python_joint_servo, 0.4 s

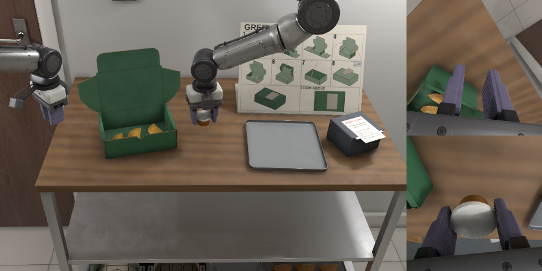R joints -31 39 -57 111 -9 -63 69, -11 -190 108, 0 0 -100, 0 -100 0, 48. L joints -49 32 -28 121 -3 -65 -17, 19 232 155, 0 0 -100, 86 50 0, 26. Torso joints 719. Base. Camera -1102 105 903, 77 -21 -61, -25 -97 2
right.servo_j([-0.545, 0.683, -0.998, 1.933, -0.161, -1.101, 1.204])
right.gripper.move(0.048)
left.servo_j([-0.859, 0.563, -0.481, 2.117, -0.050, -1.134, -0.301])
left.gripper.move(0.026)
torso.move(0.719)
base.move(0.000, 0.000, 0.000)

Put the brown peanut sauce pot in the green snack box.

right.servo_j([-0.501, 0.421, -1.002, 1.869, -0.223, -1.264, 1.260])
right.gripper.move(0.046)
left.servo_j([-0.859, 0.563, -0.481, 2.116, -0.050, -1.134, -0.301])
